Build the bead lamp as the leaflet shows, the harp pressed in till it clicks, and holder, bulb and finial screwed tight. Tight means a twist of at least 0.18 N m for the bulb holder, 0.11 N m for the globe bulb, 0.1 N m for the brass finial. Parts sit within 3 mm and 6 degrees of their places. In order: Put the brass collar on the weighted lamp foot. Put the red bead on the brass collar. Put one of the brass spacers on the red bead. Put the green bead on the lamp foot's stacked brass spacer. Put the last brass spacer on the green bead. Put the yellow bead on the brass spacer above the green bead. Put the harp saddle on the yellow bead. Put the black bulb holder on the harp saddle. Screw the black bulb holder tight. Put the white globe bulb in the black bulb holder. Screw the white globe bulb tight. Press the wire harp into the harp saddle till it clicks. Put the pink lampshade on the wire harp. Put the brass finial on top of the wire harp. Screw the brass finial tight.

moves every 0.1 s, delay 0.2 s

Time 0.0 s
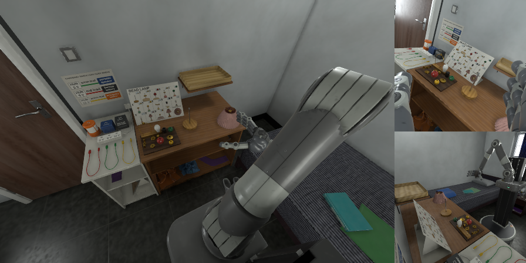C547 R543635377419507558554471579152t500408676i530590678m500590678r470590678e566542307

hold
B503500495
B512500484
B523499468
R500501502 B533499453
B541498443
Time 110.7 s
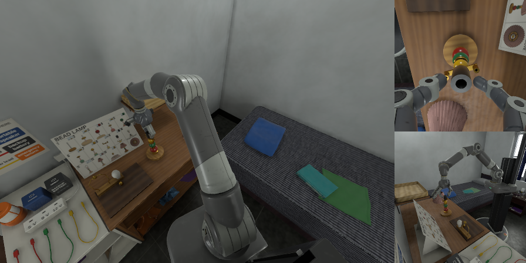C547 R424667403500600500425500566043t500466676i530625657m500532678r470625657e491559341

R500500500500448500500
R501500500500448499500
R500500499500449499500
R500500500500450500500
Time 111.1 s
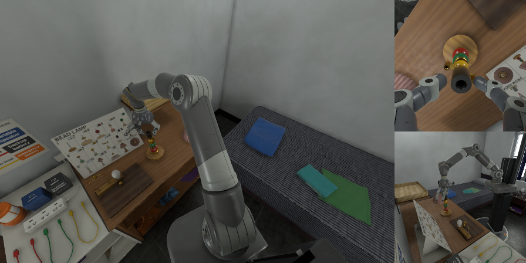C547 R424667403500600500400500493043t500466676i530625657m500532678r470625657e495561344

R500500500500451500500e510507508
R501500500500452500500
R500500500500452500500
R499500500500451500500
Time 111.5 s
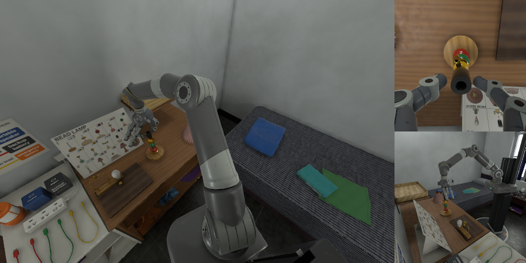C547 R424667403500600500434500425043t500466676i530625657m500532678r470625657e498563347

R500500500500453500500
R500500500500470500500
R500500500500490500500
hold
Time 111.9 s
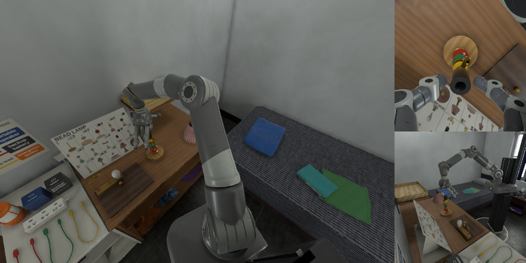C547 R424666403499600500498500400043t500466676i530625657m500532678r470625657e501565350

hold
Rt500507500m500492500
Rt500512500m500488500
Rt500512500m500488500
Rt500505500m500497500
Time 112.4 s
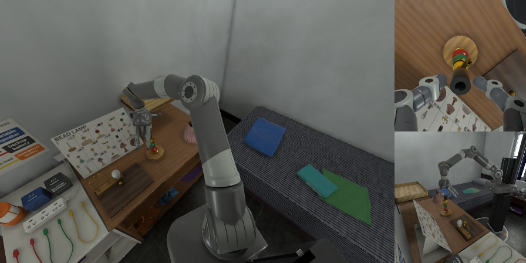C547 R424667404500600500501500400040t500467676i530625657m500530678r470625657e501566350

Rt500506497i500497503m500486494r500497503
Rt500516493i500493506m500472487r500494505
Rt500524489i500493506m500462480r500493506
Ri500492506m500464482r500492506
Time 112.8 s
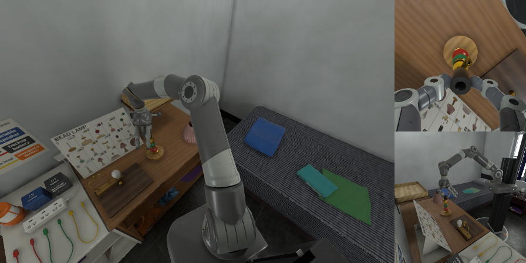C547 R424667403500600500501500400027t500473676i530623658m500524678r470623658e501566350

R500499500500509500500t500525490i500492506m500462482r500492506
R500499500500529500500i500492506r500492506
R500499500500544500500i500492505r500492505
R500499500500549500500i500492505r500492505e495496496
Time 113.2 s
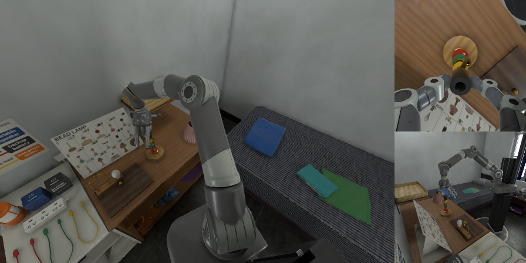C547 R424667403500600500490500401025t500474675i530613666m500523678r470614666e501566350

R500499501500550500500i500492505r500492505
R500499501500549500500i500492505r500492505
R500499501500549500500i500493504m500461481r500492504
R500499501500550500500
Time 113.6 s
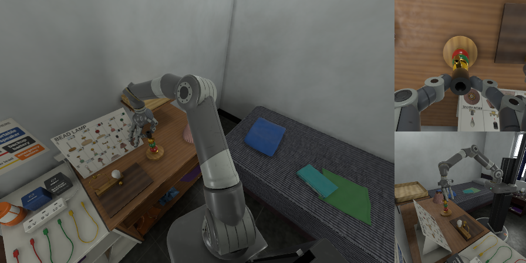C547 R424667403500600500425500434025t500475675i530604672m500524678r470604672e499564348

R501499501500551500500r500496502
R501499501501552500500i500498500r500497501
R501499501500552500500e493496494
R501499501500552500500i500498501r500498501
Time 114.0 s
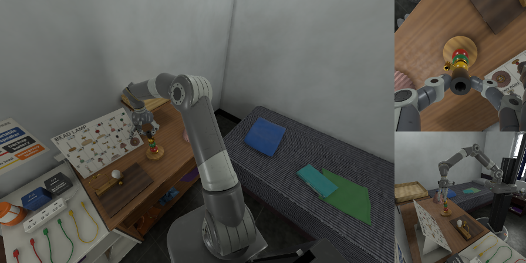C547 R424667403500600500400500506025t500475675i530598675m500523678r470597675e495561345

R502499502500552500500
R502499501500552500500
R502499501500552500500
R502500500500551500500
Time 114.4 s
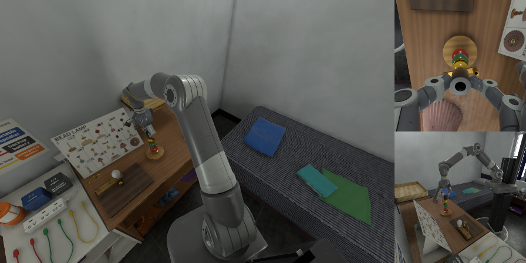C547 R424667403499600500434500575025t500475675i530596676m500523678r470595676e491560341

R501500500500551500500e492498494
R502499500500552500500
R502499501500552500500
R502499500500552500500
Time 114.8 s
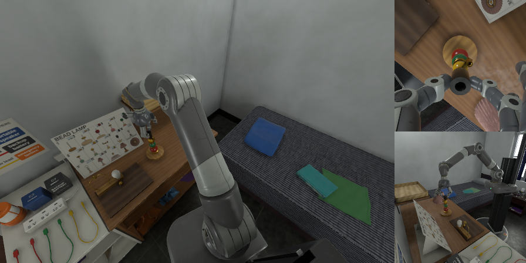C547 R424667403500600500508500600025t500475675i530596676m500523678r470595676e487558338

R501500500499552500500
R502500500499552500500
R502499499500551500500
R502499499500551500500
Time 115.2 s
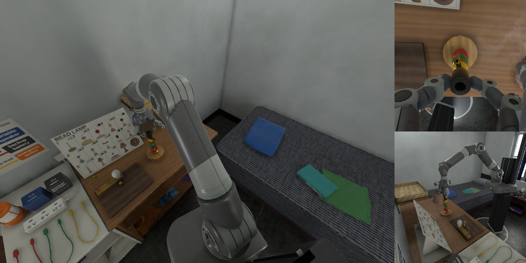C547 R424667404500600500577500564025t500475675i530596676m500523678r470595676e482558334

R501500499500552500500e490500493
R501500499500552499500
R501499499500552500500
R501499498500551500500
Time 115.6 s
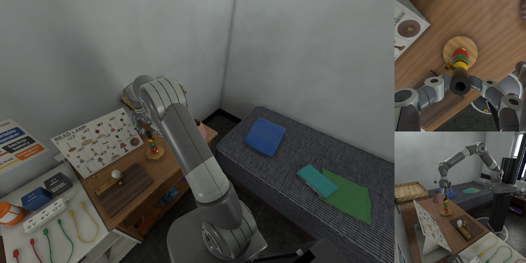C547 R424667404500600500600500490025t500474675i530596676m500523678r470595676e478557330

R501499498500547500500
R501499499500528500500
hold
hold
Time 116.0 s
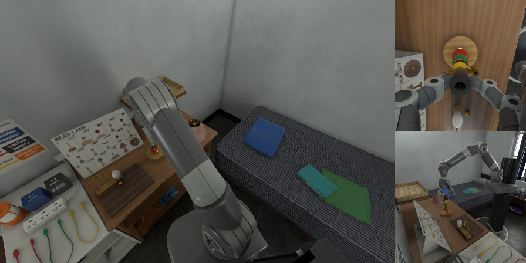C547 R424667404500600500568500427025t500474675i530596676m500523678r470595676e472558327

Rt500524490i500499500m500464483
Rt500512496m500482494
Rt500499500i500501500m500499500
Rt500498500i500501500m500501500
Rt500498500m500503500
Rt500497500m500504500
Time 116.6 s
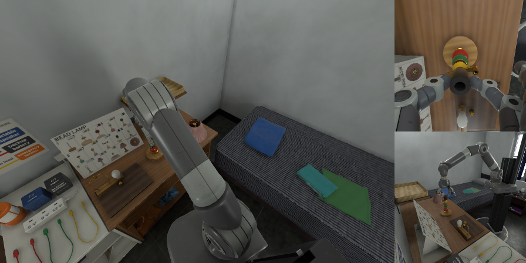C547 R424667404500600500567500425027t500473676i530595676m500524678r470595676e471558326

Rt500494500i500509495m500507500r500510495
Rt500494500i500516491r500517491
Rt500497500i500520487r500520488
Ri500518487r500516489
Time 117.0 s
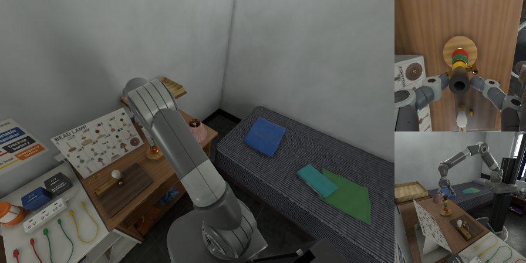C547 R424667404500600500567500426036t500469676i530598675m500528678r470597676e472558326

Ri500513490r500513490
R500500500500487500500r500509493
R500500500500465500500i500504497r500506495
R500500500500452500500
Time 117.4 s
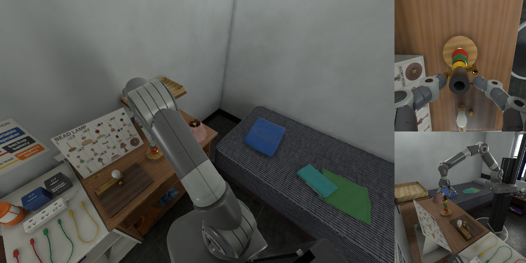C547 R424667404500600500567500426043t500466676i530620661m500532678r470619662e472558326

R500500500500449500500i500501499e514499511
R500500500500448500500r500502498
R501500500500448500500
R500500500500449500500i500502498
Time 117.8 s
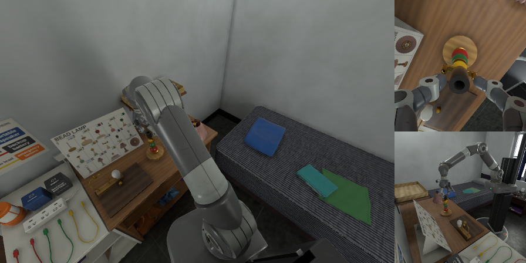C547 R424667403500600500598500481043t500466676i530624658m500532678r470623659e476557330

R500500500500449500500
R500500500499449500500
R501500500499449500500
R500500500500449500500
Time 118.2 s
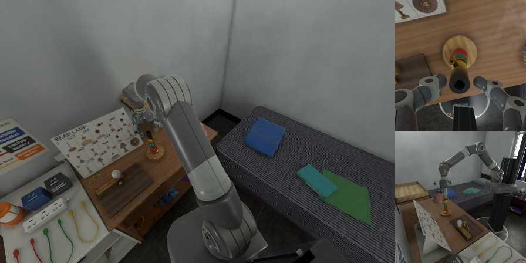C547 R424667404500600501582500557043t500466676i530623659m500532678r470623659e481557333

R500500500500448500500e513502510
R500500500500448500500
R501499500500449500500
R500499499500449500500
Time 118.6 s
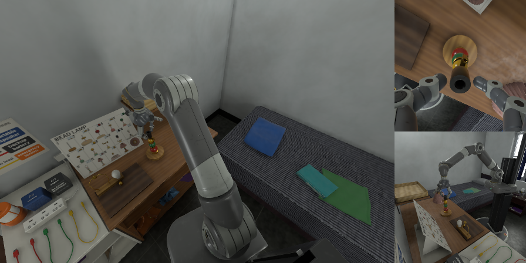C547 R424667404500600500517500599043t500466676i530623659m500532678r470623659e486558337

R500500499500449500500
R501501500500449500500
R500500500500449500500
R500500500500449500500
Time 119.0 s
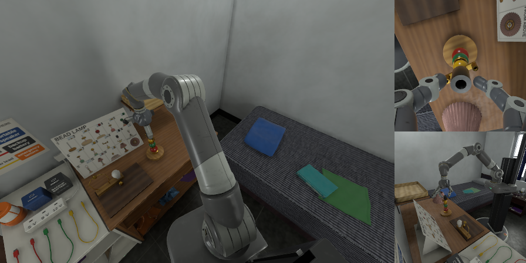C547 R424667404500600501441499581043t500466676i530623659m500532678r470623659e490559341

R500500501500449499500
R500500500500448499500e510507510
R500500500500448500500
R501500500500449500500
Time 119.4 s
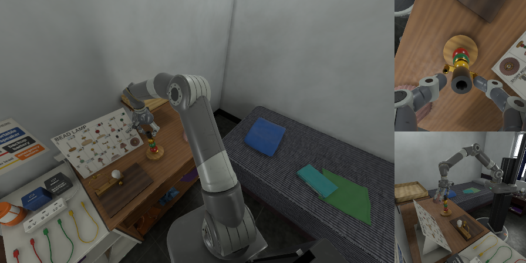C547 R424667404500600500401500515043t500466676i530623659m500532678r470623659e494561344

R500500500500451500500
R499500499500452500500
R500500500500451500500
R500500501500451500500
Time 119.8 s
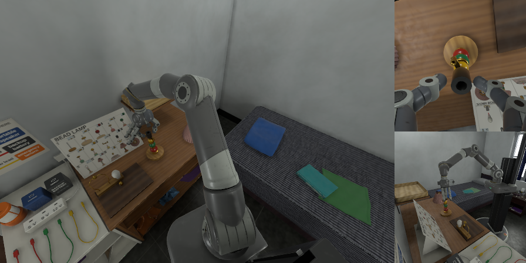C547 R424667403500600500420500441043t500466676i530623659m500532678r470623659e498563347

R500500500500451499500
R500500500500459499500
R500500500500479500500
R500500500500494500500
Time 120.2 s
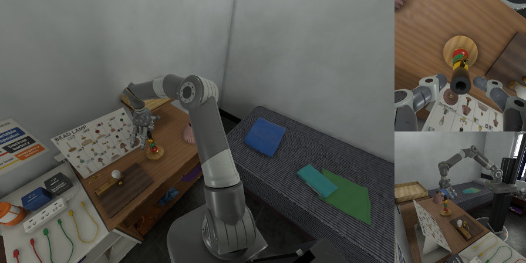C547 R424667403500600500482500402043t500466676i530623659m500532678r470623659e500565350

hold
hold
Rt500507500i500502498m500493500r500502498
Rt500513500m500488500
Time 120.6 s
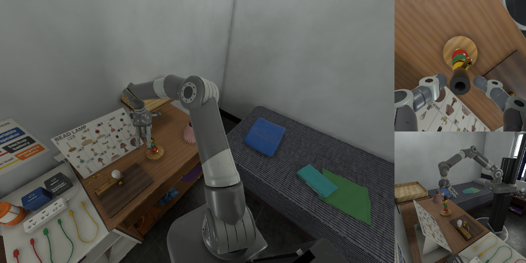C547 R424667404500600500502500400043t500466676i530623659m500532678r470623659e501566350

Rt500513500m500488500
Rt500503499m500498499
Rt500508496i500501499m500485494r500501499
Rt500517492i500497502m500471486r500497502
